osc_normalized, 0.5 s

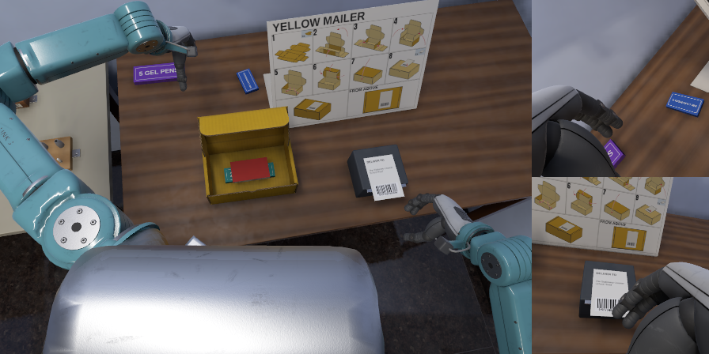R 432 -147 974, -27 35 -90, 93 33 -15, 48, tips 15 15 125, 21 79 125, 4 78 125. L 442 458 1003, -9 -17 -98, -86 -49 16, 92, tips 15 7 125, 21 -100 125, 4 -100 125. Base. Camera 110 5 1736, 28 19 -94, 58 -81 1

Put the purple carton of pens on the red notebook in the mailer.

[0.000, 0.000, 0.000, 0.000, 0.000, 0.000, -0.01, 0.000, 0.000, 0.000, 0.000, 0.000, 0.000, 0.000, 0.000, 0.000, 0.093, 0.565, -0.415, 0.113, -0.057, 0.160, -0.92, 0.000, 0.000, 0.000, 0.000, 0.000, 0.000, 0.000, 0.000, 0.000, 0.000, 0.000, 0.000]
